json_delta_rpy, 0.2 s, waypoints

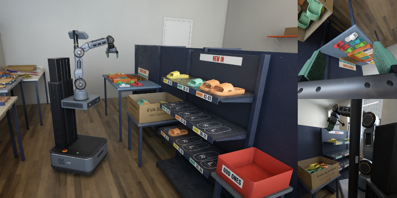R 318 253 1234, -3 38 -93, -100 -9 0, 94. Base. Camera 1170 -1755 1375, -20 94 -27, 98 22 3

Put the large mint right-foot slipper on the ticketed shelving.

{"arm": {"position": {"x": 1.0, "y": 0.7, "z": -0.2}, "rotation": {"roll": 0.0, "pitch": 0.1, "yaw": 0.0}}, "base": {"forward": 44.4, "left": 1.7, "turn_left": 4.7}}
